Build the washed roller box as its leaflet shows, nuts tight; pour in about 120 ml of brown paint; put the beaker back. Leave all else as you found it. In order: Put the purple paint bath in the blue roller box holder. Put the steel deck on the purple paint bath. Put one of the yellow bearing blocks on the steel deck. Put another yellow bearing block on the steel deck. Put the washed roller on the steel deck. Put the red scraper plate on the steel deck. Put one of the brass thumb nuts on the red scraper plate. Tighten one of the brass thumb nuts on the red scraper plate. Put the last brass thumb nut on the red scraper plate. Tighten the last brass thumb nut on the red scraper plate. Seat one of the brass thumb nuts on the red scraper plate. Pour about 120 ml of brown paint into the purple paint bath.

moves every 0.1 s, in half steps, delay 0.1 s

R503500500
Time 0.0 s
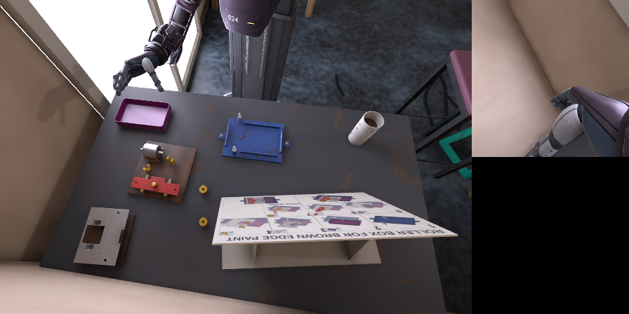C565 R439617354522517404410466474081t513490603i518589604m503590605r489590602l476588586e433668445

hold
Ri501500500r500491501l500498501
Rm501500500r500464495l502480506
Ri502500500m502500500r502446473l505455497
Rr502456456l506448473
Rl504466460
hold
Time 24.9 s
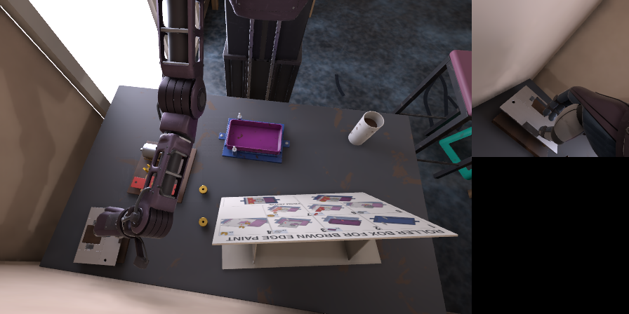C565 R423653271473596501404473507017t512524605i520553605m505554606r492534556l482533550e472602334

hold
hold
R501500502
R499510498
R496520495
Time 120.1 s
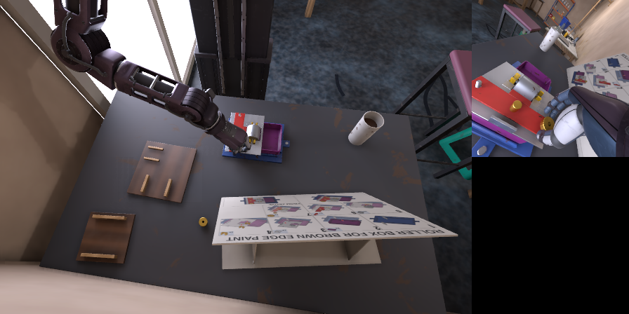C565 R498658333500600499598500479028t513518605i520559605m505560605r492534553l482532547e418589359

Rr500500502
Rl500500501
hold
R505500496
R509502495
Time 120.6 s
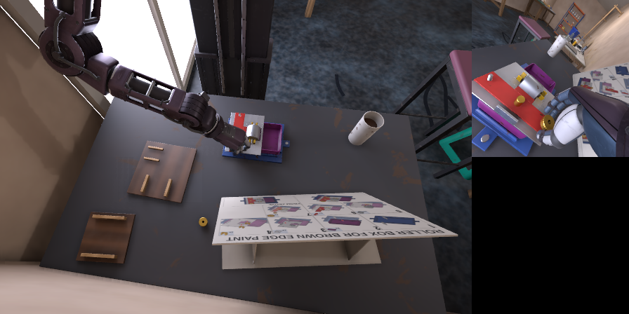C565 R498657333500600500599500485029t513518605i520559605m506560605r492534556l482533550e417585351

R514502502
R514500512
R518498516t500502500
R524500514
R528500506t501505499
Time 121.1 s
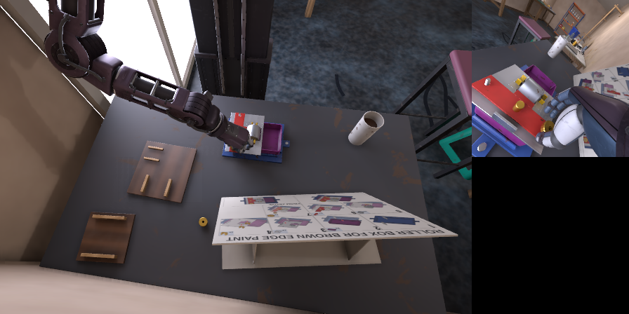C565 R500658335500600500599500485032t512515605i520559605m506560605r492534556l482533550e419586352

R527500496t501507499
R524500486t500509499
R518500478t498510498
R507498471t495510498
R496500470t492507498
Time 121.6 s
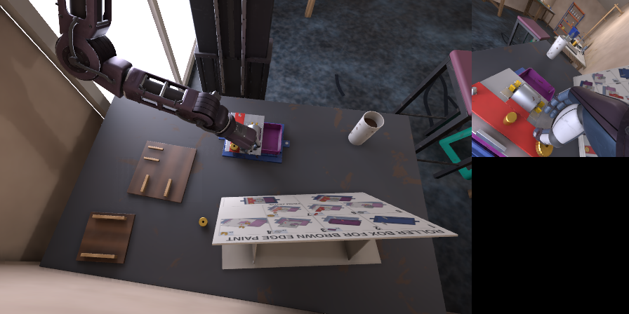C565 R505658334500600500599500485028t520519604i520559605m506560605r492534556l482533550e423588351

R486500473t490503499
R478502482t491497501
R472502494t493493502
R472504507t496491502
R477504516t499489502
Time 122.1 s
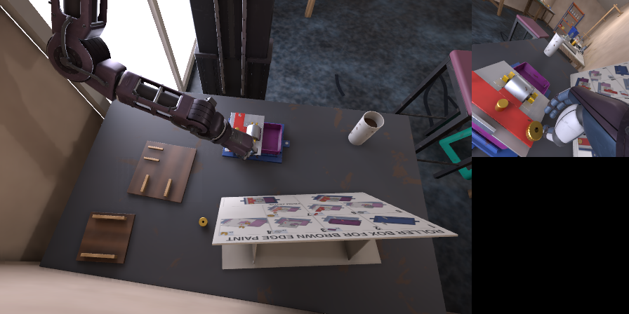C565 R502657329500600500599500485019t508528602i520559605m506560605r492534556l482533550e422586348

R485502523t502490502
R497500525t505493502
R508500522t506496501
R517500517t505499500
R523500512t504501500
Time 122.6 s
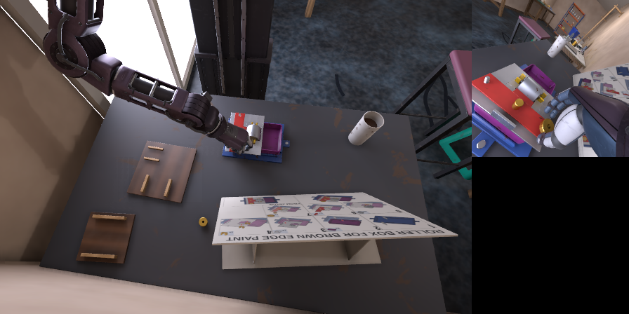C565 R500658334500600500599500485033t510514605i520559605m506560605r492534556l482533550e419586352

R527500504t503504500
R526500494t502505500
R523498487t501508499
R517498479t499510499
R509500472t496511498
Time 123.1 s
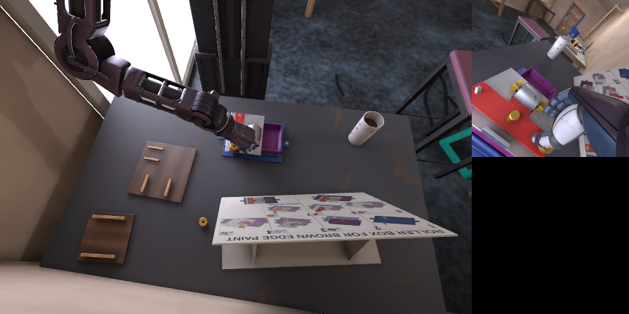C565 R504658335500600500599500485035t519512605i520559605m506560605r492534556l482533550e423588352

R499500470t493509498
R487500472t491507499
R480500478t489501500
R471502490t489496501
R468504502t490491502
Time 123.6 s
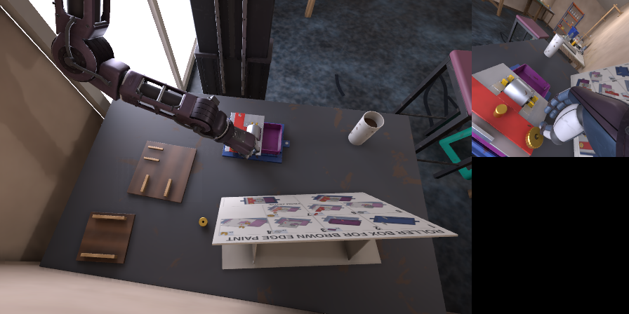C565 R504657330500600500599500485016t515530602i520559605m506560605r492534556l482533550e423586349

R473504514t493488502
R482504522t498486503
R494502525t502487502
R504500525t506492502
R516500520t507496501
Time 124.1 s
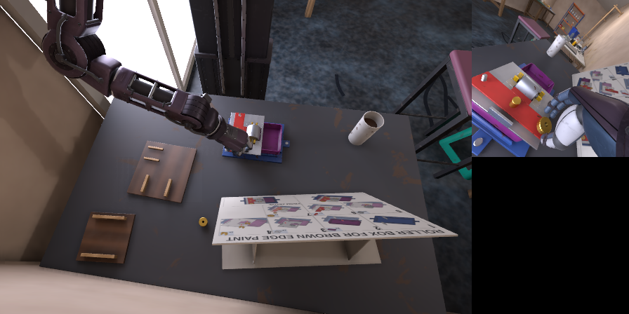C565 R499657333500600500599500485031t506516604i520559605m506560605r492534556l482533550e419586351

R524502514t506499500
R527500504t504504500
R523500494t503507499
R522498485t501509499
R518500478t499511499
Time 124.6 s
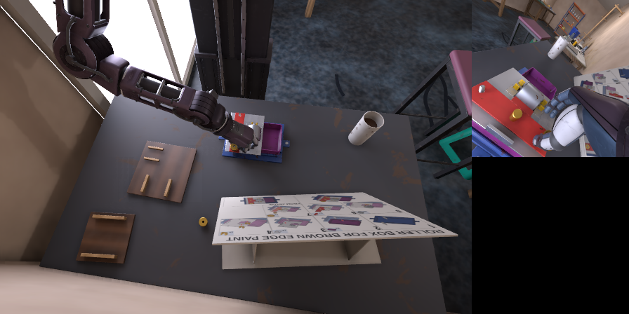C565 R504658335500600500599500485036t516511605i520559605m506560605r492534556l482533550e422588353

R509500472t496512499
R499498470t493511499
R487500472t491508499
R478500476t489502500
R471502490t489496500
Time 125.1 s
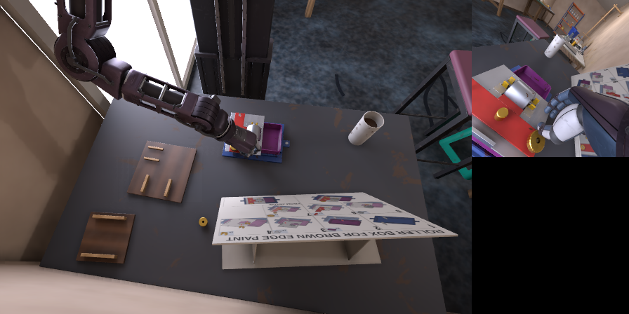C565 R505657331500600500599500485018t517529603i520559605m506560605r492534556l482533550e423587349

R471502503t491492501
R476504514t494488502
R482504522t499486503
R493502526t503487503
R503502526t507490502
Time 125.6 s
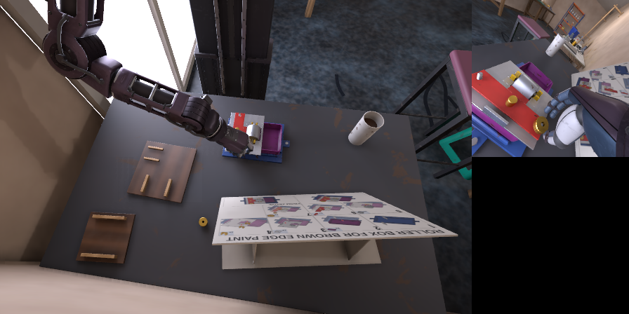C565 R499658332500600500599500485027t503520604i520559605m506560605r492534556l482533550e419586350

R515500522t508495501
R523500512t507499500
R528500503t504503500
R526500494t502506499
R519500492t500507499
